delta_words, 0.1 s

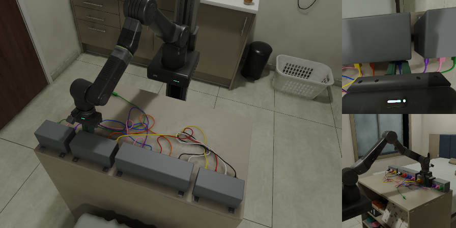R -288 845 633, -5 99 -16, -96 0 29, 14. Base. Camera 1739, 5 74 67, 100 -7 0

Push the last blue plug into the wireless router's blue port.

R near 2 tipaway 0 close 14 B500500500
